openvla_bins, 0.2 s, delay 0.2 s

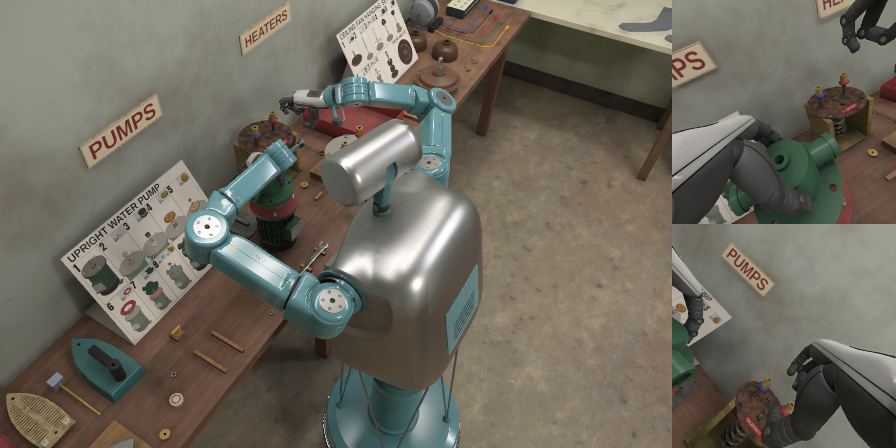R -119 -301 1642, -40 50 77, -85 -52 -10, 32, tips 16 14 109, 16 80 109, 6 43 75. L -187 -130 1579, 17 43 89, 85 40 -35, 72, tips 16 -3 124, 22 -89 125, 4 -92 125. Base. Camera 1347, 0 -67 -74

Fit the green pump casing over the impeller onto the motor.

128 128 128 128 128 128 87 128 128 128 128 128 128 128 128 128 129 134 135 128 128 128 152 128 128 128 128 128 128 128 128 128 128 128 128
